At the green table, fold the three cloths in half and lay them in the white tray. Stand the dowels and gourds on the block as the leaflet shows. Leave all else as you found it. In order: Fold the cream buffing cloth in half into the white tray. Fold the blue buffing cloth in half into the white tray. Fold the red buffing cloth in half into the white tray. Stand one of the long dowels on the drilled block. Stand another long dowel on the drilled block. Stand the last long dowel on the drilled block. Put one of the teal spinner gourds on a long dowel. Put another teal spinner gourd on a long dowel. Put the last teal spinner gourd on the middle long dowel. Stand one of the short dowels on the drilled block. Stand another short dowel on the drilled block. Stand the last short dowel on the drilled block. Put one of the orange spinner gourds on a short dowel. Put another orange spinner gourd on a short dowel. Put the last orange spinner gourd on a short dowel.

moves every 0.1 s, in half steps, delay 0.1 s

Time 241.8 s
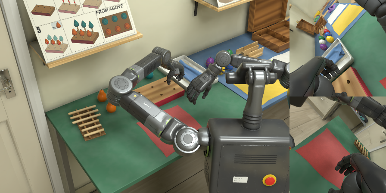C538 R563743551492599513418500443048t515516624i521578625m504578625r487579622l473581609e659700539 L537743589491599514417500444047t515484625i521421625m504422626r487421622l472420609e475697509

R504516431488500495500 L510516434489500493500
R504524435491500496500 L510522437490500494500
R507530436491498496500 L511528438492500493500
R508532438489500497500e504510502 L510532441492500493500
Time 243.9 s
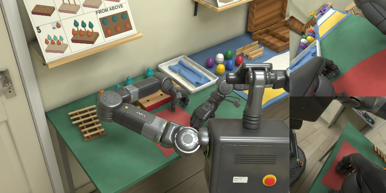C538 R567764523498600498418497443048t515516624i521578625m504578625r487579622l473581609e662707540 L542764562501600500418501443048t515485625i521421625m504422626r487421622l472420609e465707496

R502504499
R502502499
hold
Rt500500501
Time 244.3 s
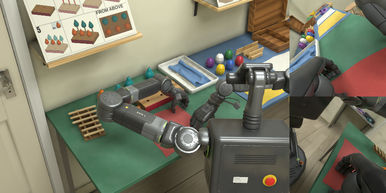C538 R566766523498600499418497443048t515515624i521578625m504578625r487579622l473581609e662707540 L542765562501600500418501443049t515485625i521421625m504422626r487421622l472420609e465707497

hold
Rt500505501i500495500m500495500r500495500l500496500 Lt500495500i500505500m500506500r500505500l500504500
Rt500505500
R502502499498500501500t500505500i500495500m500495500r500495500 Lt500494500i500505500r500505500l500504500
Rt500506500i500495500m500495500r500495500l500496500 Li500505500m500505500r500505500l500504500
R501502497498500504500m500496500l500496500 Li500505500l500504500
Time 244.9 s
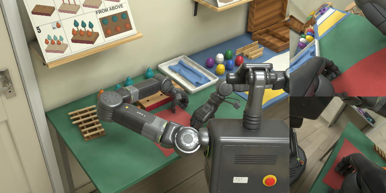C538 R567765523498600499418498443042t515516625i521573625m504573625r487574622l473577609e662707540 L542765562501600500418501443043t515484625i521426625m504427626r487426622l472424609e465707497

Rt500506499l500496500e504502500 Lt500491498i500504499m500503499r500506500l500507500
R501504497t500508499 Lt501474494i500511497m500506498r500506500l500507500
R501504497t500511498i500497499m500498499 Lt503460487i500517494m500510496
Rt501522495i500491498m500495498 Lt504463487i500517495m500510497r500504500l501503500
